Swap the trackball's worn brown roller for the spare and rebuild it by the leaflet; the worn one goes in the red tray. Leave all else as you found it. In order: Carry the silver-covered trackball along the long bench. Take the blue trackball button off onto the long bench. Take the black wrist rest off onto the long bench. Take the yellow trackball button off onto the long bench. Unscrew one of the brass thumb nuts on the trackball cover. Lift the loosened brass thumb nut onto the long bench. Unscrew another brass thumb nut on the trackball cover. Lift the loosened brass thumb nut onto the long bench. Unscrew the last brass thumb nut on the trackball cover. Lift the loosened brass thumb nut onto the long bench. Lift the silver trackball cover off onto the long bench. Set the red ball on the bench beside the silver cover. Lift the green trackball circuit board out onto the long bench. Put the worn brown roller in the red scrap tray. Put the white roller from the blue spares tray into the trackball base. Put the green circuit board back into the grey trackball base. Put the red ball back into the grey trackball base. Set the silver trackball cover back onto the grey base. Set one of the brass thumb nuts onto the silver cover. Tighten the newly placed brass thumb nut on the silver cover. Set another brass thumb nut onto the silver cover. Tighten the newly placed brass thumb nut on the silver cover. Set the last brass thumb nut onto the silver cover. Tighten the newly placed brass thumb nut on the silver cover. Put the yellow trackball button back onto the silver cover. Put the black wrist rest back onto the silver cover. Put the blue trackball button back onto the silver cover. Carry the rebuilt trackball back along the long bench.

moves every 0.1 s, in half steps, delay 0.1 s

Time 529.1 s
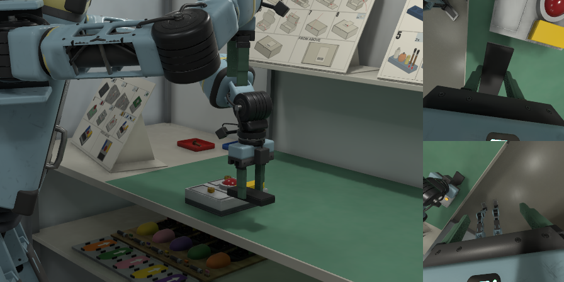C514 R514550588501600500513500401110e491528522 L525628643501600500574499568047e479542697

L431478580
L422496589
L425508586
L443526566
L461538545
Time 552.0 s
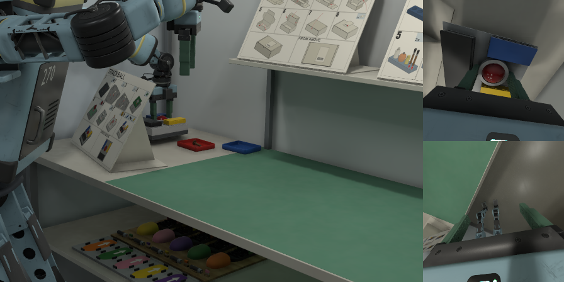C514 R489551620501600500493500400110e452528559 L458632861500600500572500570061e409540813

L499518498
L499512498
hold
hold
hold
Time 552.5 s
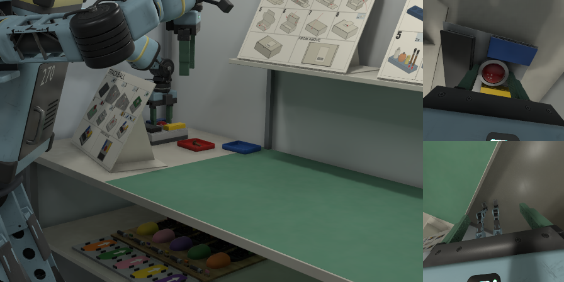C514 R489551619501600500493500400110e452528559 L458636861500600500572500570061e413542812

hold
L501494502
hold
hold
L499494498
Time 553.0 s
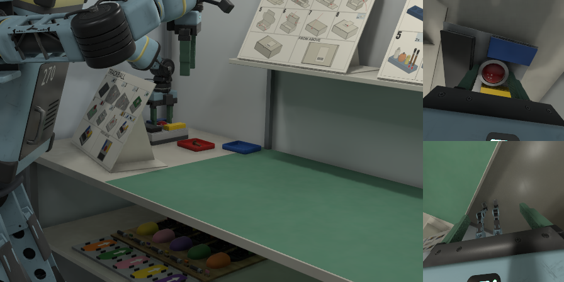C514 R489551620501600500493500400110e453528559 L458636861500600500572500570061e412542812

L499502498500500500510
L499502498500500500507
L499500498
L499490498
L499478498
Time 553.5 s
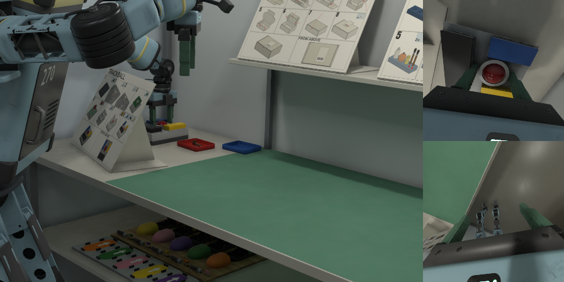C514 R489551620501600500493500400110e453528559 L458636861500600500572500570068e412542812

L497458500
L499438498
L498424501
L498420501
L499416498
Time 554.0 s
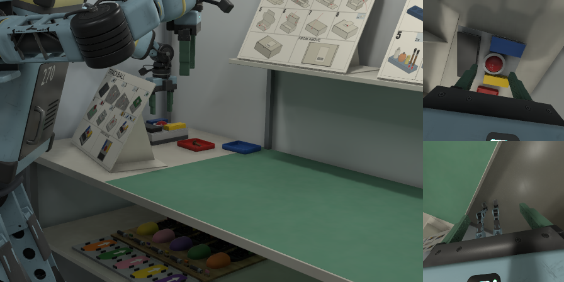C514 R489551619501600500493500400110e452528559 L458621861500600500572499570068e404538814

L499416498
L500430500
L500454500
L502476499
hold
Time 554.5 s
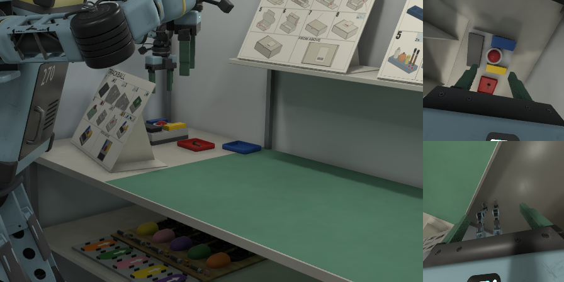C514 R489551619501600500493500400110e452528559 L458603861500600500572499570068e397536815

hold
hold
L500500500
hold
hold
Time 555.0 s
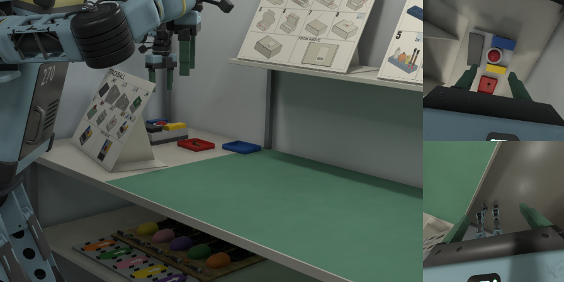C514 R489551619501600500493500400110e453528559 L458603861500600500572500570068e397536815

hold
hold
hold
hold
hold
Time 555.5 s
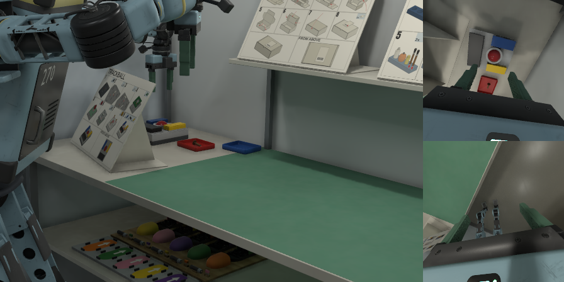C514 R489551619501600500493500400110e453528559 L458603861500600500572500570068e397536815

done
